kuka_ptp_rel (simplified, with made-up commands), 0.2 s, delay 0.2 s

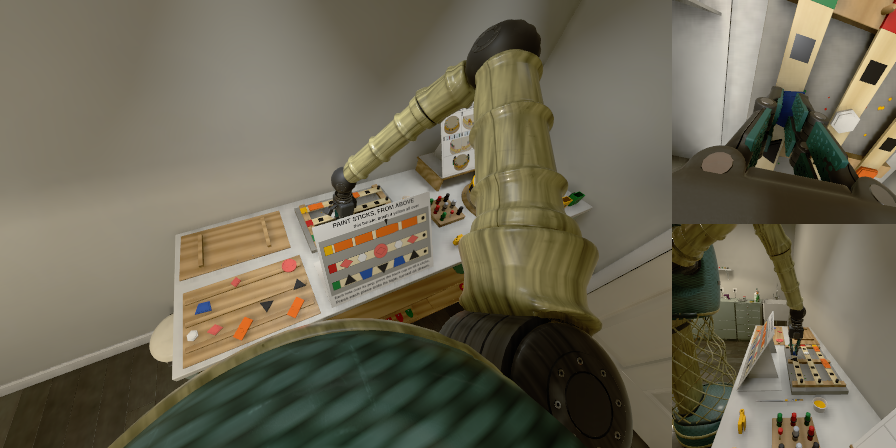R joints 116 40 22 107 -79 -38 143, 672 -347 66, -1 0 -100, 100 -9 -1, 14. Torso joints 825. Base. Head -27 50. Camera 119 -36 819, 58 -29 -76, -45 -89 0

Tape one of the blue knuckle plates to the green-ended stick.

PTP_REL {A1 1.27, A2 0.09, A3 -0.16, A4 0.66, A5 0.57, A6 -0.56, A7 -0.19}
